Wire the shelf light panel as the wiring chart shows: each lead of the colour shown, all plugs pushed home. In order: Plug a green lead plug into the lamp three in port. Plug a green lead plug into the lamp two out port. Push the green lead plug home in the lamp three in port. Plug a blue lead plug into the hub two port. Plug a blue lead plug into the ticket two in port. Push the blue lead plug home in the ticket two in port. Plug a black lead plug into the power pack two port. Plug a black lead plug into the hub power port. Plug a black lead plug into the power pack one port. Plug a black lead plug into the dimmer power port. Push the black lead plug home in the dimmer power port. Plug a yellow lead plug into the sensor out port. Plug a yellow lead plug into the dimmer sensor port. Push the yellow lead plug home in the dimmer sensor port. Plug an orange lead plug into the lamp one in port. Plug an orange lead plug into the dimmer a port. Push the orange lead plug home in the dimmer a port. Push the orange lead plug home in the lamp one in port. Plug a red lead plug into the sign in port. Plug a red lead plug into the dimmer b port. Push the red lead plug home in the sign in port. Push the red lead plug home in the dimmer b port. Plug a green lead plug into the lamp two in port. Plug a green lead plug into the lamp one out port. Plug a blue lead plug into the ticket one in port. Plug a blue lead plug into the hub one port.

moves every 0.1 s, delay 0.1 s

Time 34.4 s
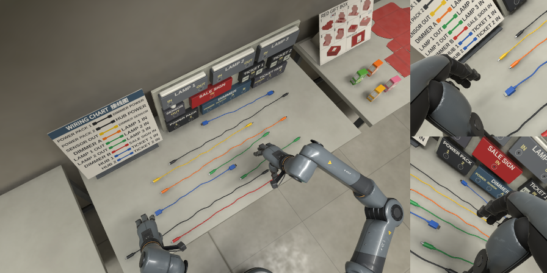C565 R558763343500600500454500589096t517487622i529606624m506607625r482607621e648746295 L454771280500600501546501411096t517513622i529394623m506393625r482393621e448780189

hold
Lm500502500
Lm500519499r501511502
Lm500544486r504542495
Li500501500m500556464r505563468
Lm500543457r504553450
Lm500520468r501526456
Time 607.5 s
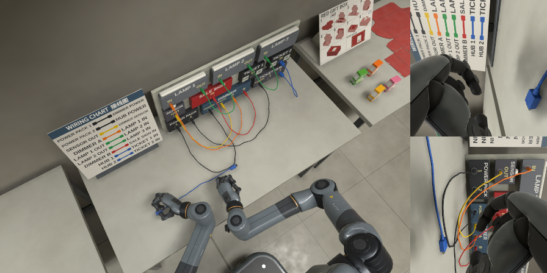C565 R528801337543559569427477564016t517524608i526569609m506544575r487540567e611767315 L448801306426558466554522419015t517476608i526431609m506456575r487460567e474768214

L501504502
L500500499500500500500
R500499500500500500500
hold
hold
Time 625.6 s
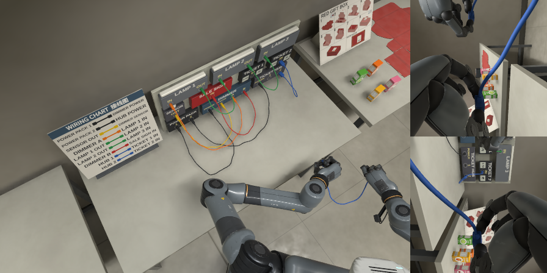C565 R674777339551558563434478572003t516535607i525563609m506545564r486543557e710724224 L623777351504558581403522490004t516468607i525440609m506455563r486457557e506757312

B505499440
L499500501 B504499446
B504499453
R499499500 B504499460
B503500468
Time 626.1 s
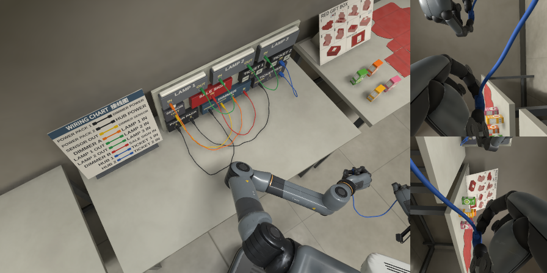C565 R698777319563558551451478585003t516535607i525563609m506545564r486543557e709724197 L651777341521558579403522510004t516468607i525440609m506455563r486457557e529757328

R499500501 B502500476
L499500500 B501500483
R499499501 L498500500 B500500491
B503500498
Rt506522487 B511500501
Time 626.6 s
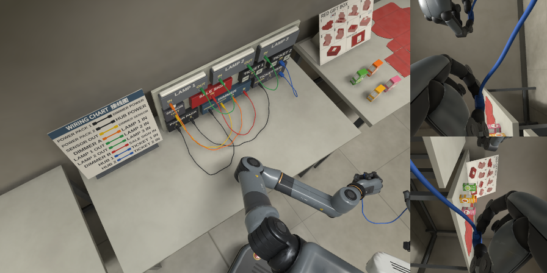C565 R704777312566558547457478588003t516535607i525563609m506545564r486543557e707724187 L659777337527558577404522517004t516468607i525440609m506455563r486457557e539757333

R500501501 B521500501
B531500501
B540500502
B549500503
B555500503
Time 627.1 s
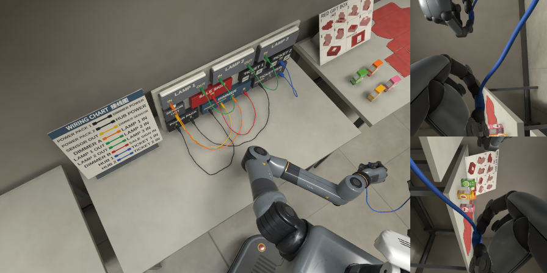C565 R713777324567558547457478588003t516535607i525563609m506545564r486543557e714724198 L668777350527558577404522517004t516468607i525440609m506455563r486457557e546757344

B560500502
B564500502
B566500501
L500500501 B566500501
B564500501
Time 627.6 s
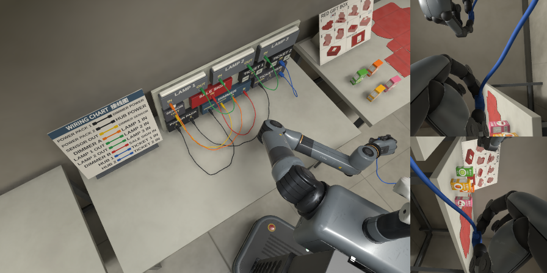C565 R731777355566558547457478588003t516535607i525563609m506545564r486543557e732724227 L686777380527558577404522517004t516468607i525440609m506455563r486457557e563757373

B561500501
B556500501
B550500500
B542500500
B534500500
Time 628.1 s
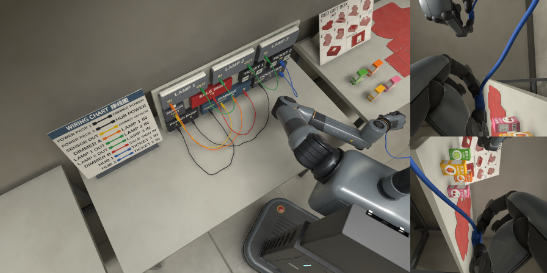C565 R747778382566559547457478588003t516535607i525563609m506545564r486543557e749724255 L702778407527558577404522517004t516468607i525440609m506455563r486457557e580757400

B524500500
B513500500
B504500501
B500500505
B498500513
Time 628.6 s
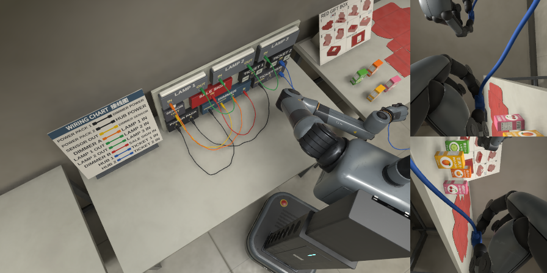C565 R751777390566558547456478587003t516535607i525563609m506545564r486543557e755724266 L706777415526558577404522516004t516468607i525440609m506455563r486457557e586757410

B497500523
R500500502 B497500533
L499500501 B497500541
R498500501 B496500548
B495500555
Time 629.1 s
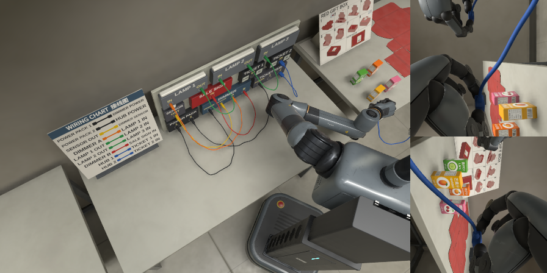C565 R739777402560558555447478582003t516535607i525563609m506545564r486543557e757725277 L691777422517558580403522505004t516468607i525440609m506455563r486457557e574757404

L499499500 B494500561
L499499500500499500500 B494500567
R499499500500499500500 L499500500 B493500571
B493500575
B493500578
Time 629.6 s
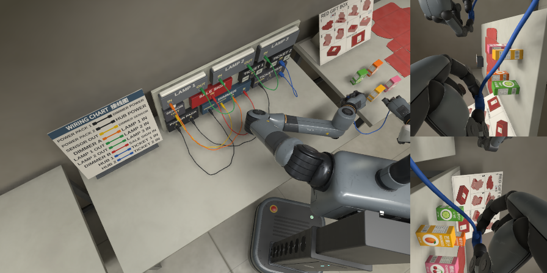C565 R709777424544558568428478565003t516535607i525563609m506545564r486543557e758725306 L658777430496558581405522480004t516468607i525440609m506455563r486457557e550757385

B493500581
B493500582
B493500582
B493500581
B493500578
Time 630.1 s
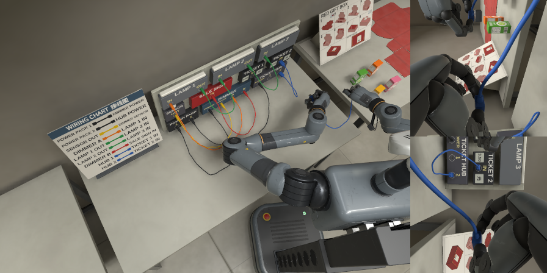C565 R666777439521559578411478540003t516535607i525563609m506545564r486543557e749725341 L615777430472558576415522452004t516468607i525440609m506455563r486457557e527757354

B493500575
B493500571
B493500567
B494500561
B495500555
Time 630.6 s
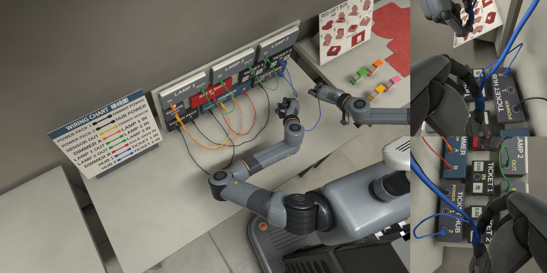C565 R626777440499558581403478515003t516535607i525563609m506545564r486543557e731725369 L579777417452558566431522431004t516468607i525440609m506455563r486457557e514757320

B496500547
B496500539
R501500500 L501500500 B497500531
B498500522
R501500500 B499500513
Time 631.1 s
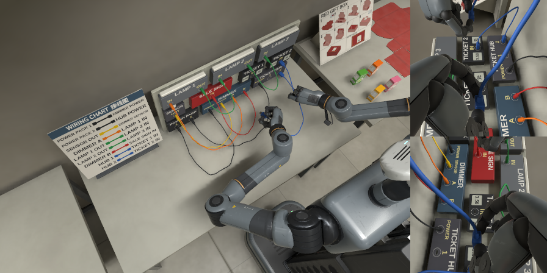C565 R603777436486558580402478499003t516535607i525563609m506545564r486543557e717725384 L560777406442558557443522421004t516468607i525440609m506455563r486457557e512757298

R502500501 L501500501 B499500505
hold
hold
hold
hold
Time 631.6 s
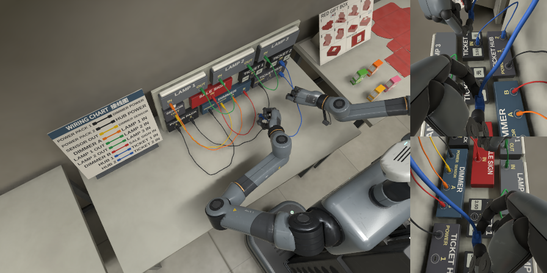C565 R601777436485558580402478498003t516535607i525563609m506545564r486543557e715724385 L559777405441558556445522420004t516468607i525440609m506455563r486457557e512757295

R492506506500496500500 L500506501500502500500t506476487
R484513512500492500500 L501512502500503500500
R482515516500491500500 L501514505500504500500
R483515517501491500500 L502513507500505500500
R484516518501491501500 L503514509500505500500
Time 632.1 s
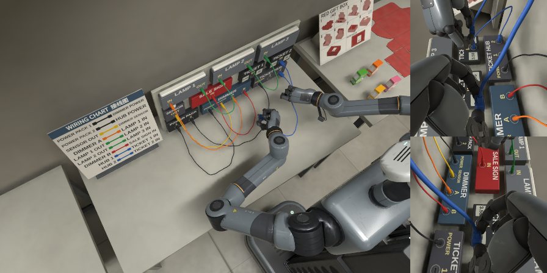C565 R595782441477558578403478487003t516535607i525563609m506545564r486543557e712731387 L560782407444558559440522423004t516468608i525440610m506455563r486457557e512758294

R485516520500491501500 L505514512500506500500
R486517523500490500500 L507515517500507500500
R486518525500490500500 L508515522501508500500
R487518526500490500500 L507512526500508500500
R488517525500491500500 L506508529500508499500
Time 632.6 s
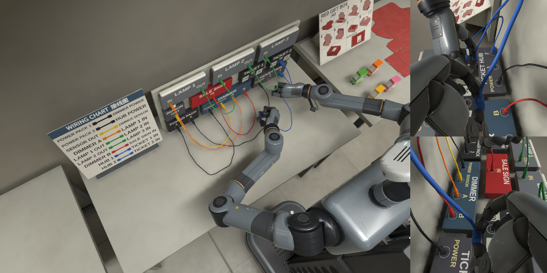C565 R586792453463558572407478469003t516535607i525563609m506545564r486543557e703749388 L563790417452558566431522431004t516468608i525440610m506455563r486457557e515760297

R493514523500493500500 L505505532500507499500
R499512522500494500500 L502503535500507500500e509493525
R508509521500495500500 L499502535500506500500e510491525
R514506521500497500500 L496500535500504500500e512493524
R516504518500498500500 L494495533500503500500e511491523
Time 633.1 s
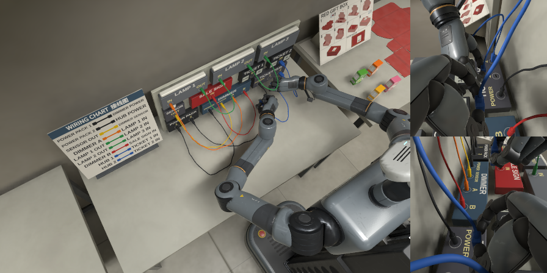C565 R586799466454558567412478458003t516535607i525563609m506545564r486543557e692760388 L564793436460558571423522439004t516468608i525440610m506455563r486457557e520758310

R515502513 L493489529e508487521
R514501510 L493485523e504484517
R513501509500500500500 L494483516
R508500506 L494480512
L495477509
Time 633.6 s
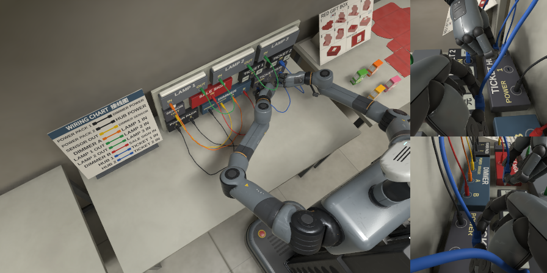C565 R593801472453558566413478457003t516535607i525563609m506545564r486543557e691760388 L561786449462558572422522441004t516468608i525440610m506455563r486457557e524750321

R500500500 L496473506
L498473503
R501500500 L500483501500501500500
hold
hold
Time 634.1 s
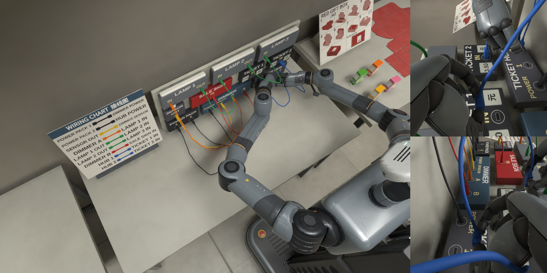C565 R594801473453558566413478457003t516535607i525563609m506545564r486543557e691760388 L560774451462558572422522442004t516468608i525440610m506455563r486457557e521740324

hold
L500500500
R499503500 L500503502
R495511502501499500500 L500510507501500501500
R492519504 L499517511502500501500
R490521505 L498518513
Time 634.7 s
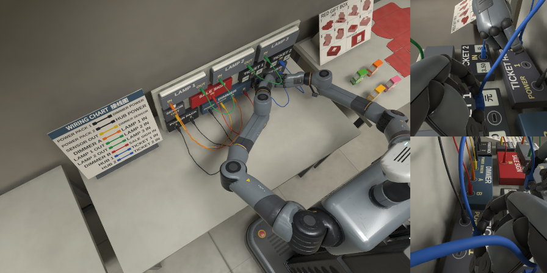C565 R592804473452558566413478456003t516535607i525563609m506545564r486543557e689761388 L560777454462557573421522442004t516468608i525440610m506455563r486457557e523742325

R491517505 L498516511501500501500
R493510505 L497509508
R495504505500501500500 L497504506
R496500506 L497500506
R497500505 L497499506
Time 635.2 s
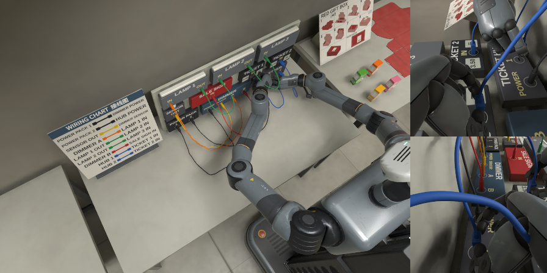C565 R588811476452558566413478456003t516535607i525563609m506545564r486543557e681765389 L558783459461556574421522442004t516468608i525440610m506455563r486457557e530748327

R498500503
hold
hold
hold
hold
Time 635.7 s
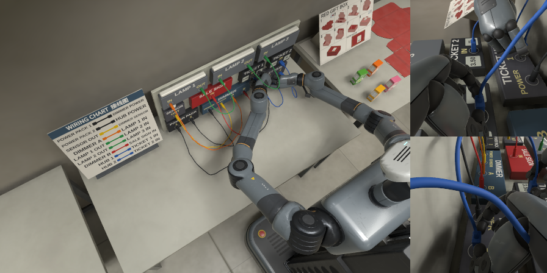C565 R588811478453558567413478456003t516535607i525563609m506545564r486543557e679765389 L558783460461555574421522442004t516468608i525440610m506455563r486457557e531748328

R499501502 L498501501
R498502503 L497501503501500500500
R498502503 L497500503
R498501503 L498500503
R498500503 L499500502
R498499503 L499500502
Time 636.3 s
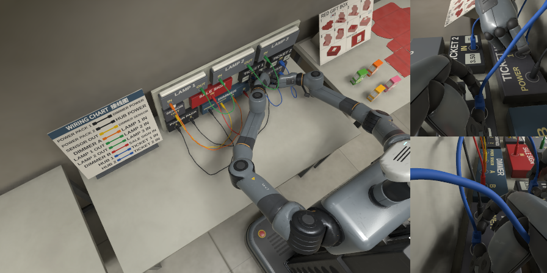C565 R587812479453558566413478457003t517535607i525563609m506545564r486543557e676765390 L556783461461555574421522442004t516468608i525440609m506455563r486457557e532749328

L498500502
R497500504 L497500502
L496500502
hold
R498500503
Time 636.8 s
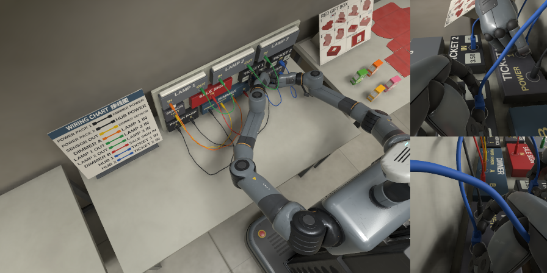C565 R587811479453558566413478456003t517535607i525563609m506545564r486543557e675764390 L556783462462555574421523443004t517468608i525440609m506455563r486457557e533749329

L497500502
hold
hold
hold
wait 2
R497500504 L496501503
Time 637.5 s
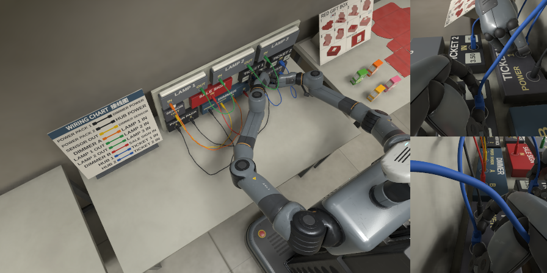C565 R587811479452558566413478456003t517535607i525563609m506545564r486543557e675764390 L556783462462555574421523443004t517468608i525440609m506455563r486457557e533749329

hold
R497500505 L495500503
hold
R497500505500500500500
hold
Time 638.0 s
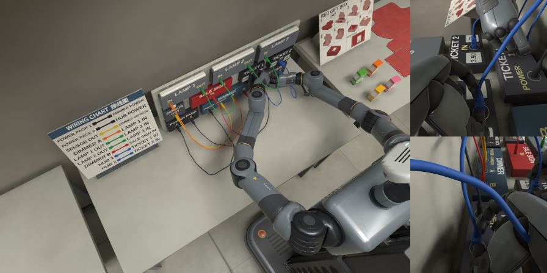C565 R587811480452558566413478456003t518535607i525563609m506545564r486543557e675764391 L556783462462555575421523443004t517468608i525440609m506455563r486457557e533749329

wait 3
L495502503
R497499505 L495503504
R496499506
hold
hold
R497501505
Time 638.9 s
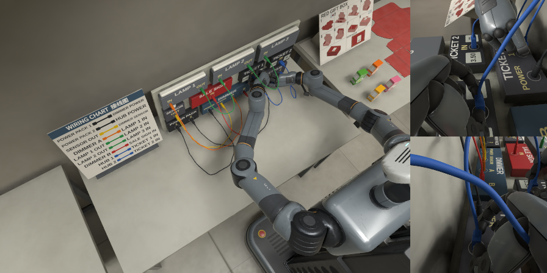C565 R586811480452558566413478456003t517535607i525563609m506545564r486543557e674764391 L556783462462555575421523443004t517468608i525440609m506455563r486457557e533749329

hold
R498501505 L495502504
hold
R498502505 L494503504
R497502505 L494503505
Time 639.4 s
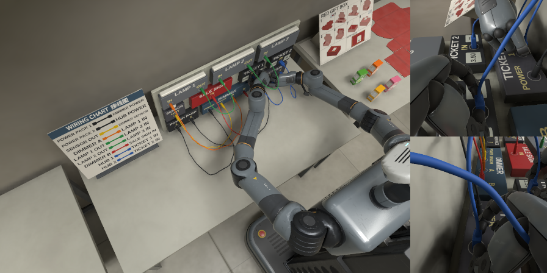C565 R586811480452558566413478456003t517535607i525563609m506545564r486543557e674764391 L556783462462555575421523443004t517468608i525440609m506455563r486457557e533749329

R497502505 L494503505
R497502506
hold
hold
hold
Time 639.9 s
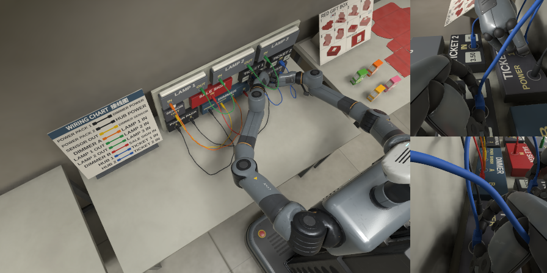C565 R586811480452558566413478456003t516535607i525563609m506545564r486543557e673764391 L556783463462555575421523443004t517468608i525440609m506455563r486457557e534749330

R497502505 L494503503
hold
R498501503 L494503504
R499501500
R500501498 L493503505
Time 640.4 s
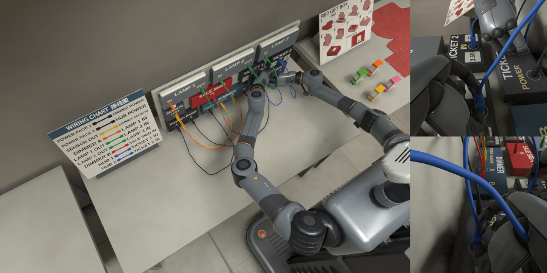C565 R586811480452558566413478456003t516535607i525563609m506545564r486543557e673764391 L556783463462555575421523443004t517468607i525440609m506455563r486457557e534749330

R501501498
R501501499 L493502505
hold
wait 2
Lt504476488
R499503502
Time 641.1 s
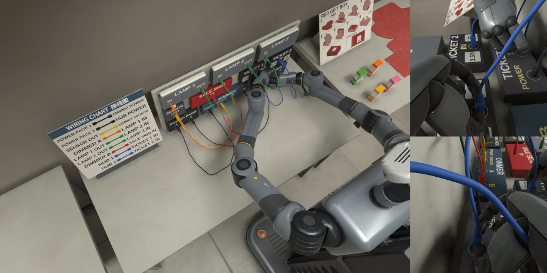C565 R587811479452558566413478456003t516535607i525563609m506545564r486543557e675764390 L556783463462555575421523443004t517468607i525440609m506455563r486457557e534749330

R498503503
R498503503
hold
hold
R501502498 L493502506
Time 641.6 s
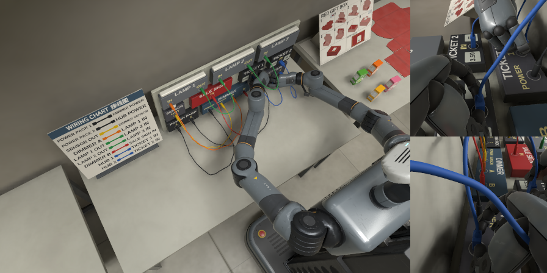C565 R587811479452558566413478456003t516535607i525563609m506545564r486543557e675764391 L556783463462555575421523443004t517468607i525440609m506455563r486457557e534749330

R503501495
R501501498 L492502506t504475487i498523485
R498501503
R497501504
hold
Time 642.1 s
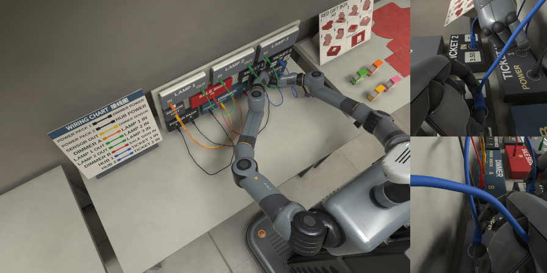C565 R587811478452558566413478456003t516535607i525563609m506545564r486543557e677765390 L556783463462555575421523443004t517469607i525440609m506455563r486457557e534749330

hold
hold
R498504503502500502500 L491502507
R497506504505500503500 L491501507
L491502507
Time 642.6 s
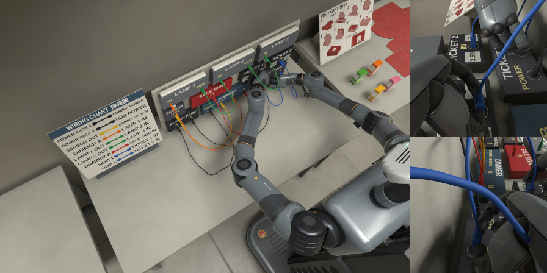C565 R587811479451555568413478456003t516535607i525563609m506545564r486543557e676765390 L556783463462555575421523443004t517469607i525440609m506455563r486457557e534749330

L491503507
L494503505
L494501505
hold
L493500504
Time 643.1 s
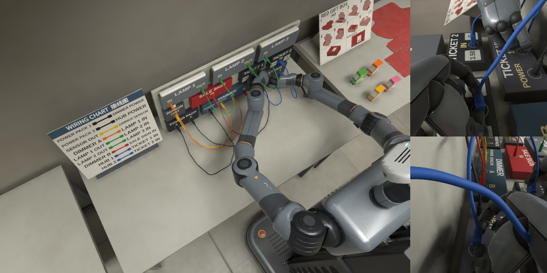C565 R586811479451553569413478455003t516535607i525563609m506545564r486543557e675767389 L555783464462555575421523443004t516468607i525440609m506455563r486457557e535749330

hold
L492501503
R499502501
L493502504
R497502503
R496502504
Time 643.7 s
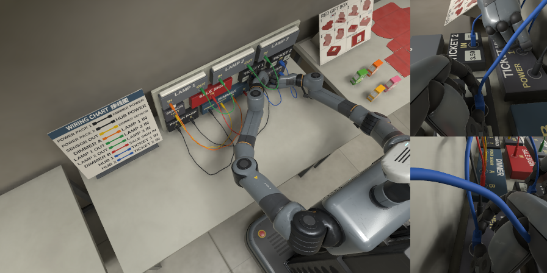C565 R587811479451553569413478455003t516535607i525563609m506545564r486543557e675767389 L555783464462555575421523443004t516468607i525440609m506455563r486457557e534749330

R496502504
R496502505
R496502505
R496502505
R496502506
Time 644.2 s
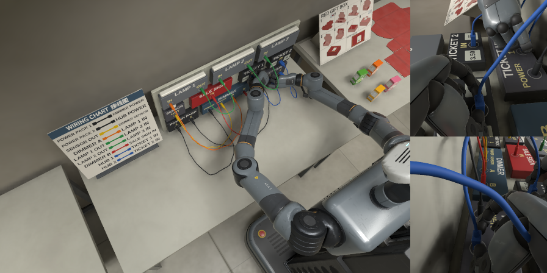C565 R586812480451553569413478455003t516535607i525563609m506545564r486543557e673766389 L555783464462555575421523443004t516468608i525440610m506455563r486457557e535749330

L493502504
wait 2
R495501506 L496501502
R495500507 L499500500
L500500499
L500500498t505476486i498523483
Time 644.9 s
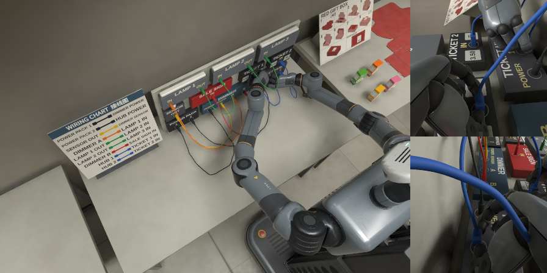C565 R586812481451553569413478455003t516535607i525563609m506545564r486543557e673766389 L555783464462555574421522443003t516468608i525440610m506455563r486457557e534749330

R497498503 L500500498
R498498503 L501500499
hold
hold
R498498502 L499500501
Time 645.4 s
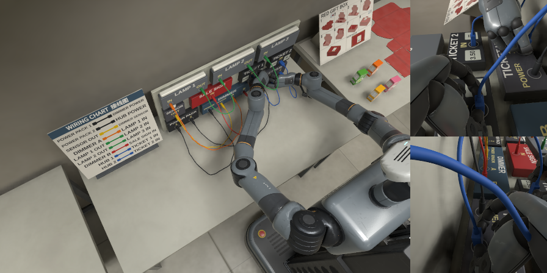C565 R585812481451553569413478455003t516535607i525563609m506545564r486543557e672766390 L555783463461555574421522442003t515467608i525440610m506455563r486457557e534749330

R498499501 L497501503
R498499501 L496501504
R499499500 L495501504
L495501504
hold
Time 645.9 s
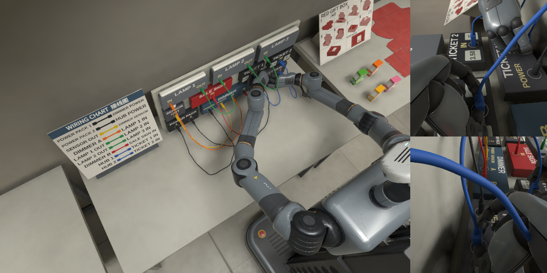C565 R586812481451553569413478455003t516535607i525563609m506545564r486543557e672766389 L555783463462555574421523443003t516467608i525440610m506455563r486457557e534749330

L497501502
L499500501t504482490i498519487
R499500501 Lt501493497i499507496
L500500501t500501500i500499500
Lt500501500
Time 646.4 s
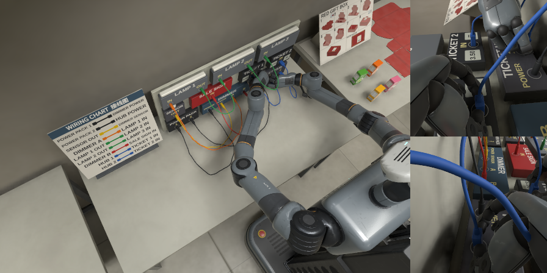C565 R586812481451553569413478455003t516535607i525563609m506545564r486543557e673766389 L555783464461555574421522442004t516468608i525440610m506455563r486457557e534749330

Lt500502500i500497500
Lt500502500i500497500
Lt500506500i500493500m500500502r500501501
Lt501508501i501494500m500501505r500501505
Lt501505500i500496499m500500506r500503506
Lt501501500i500499499m500500506r500502507
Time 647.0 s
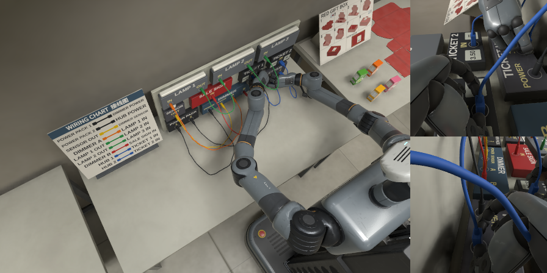C565 R586812481451553569413478455003t516535607i525563609m506545564r486543557e673766389 L555783464461555574421522443014t516475608i526433610m506455565r487458558e534749330

L500499498m500500506r500501505
L502490491m500501505r500500504
R498500501 L503481483
L501479478m500500502
L500482479m500500501e476481488
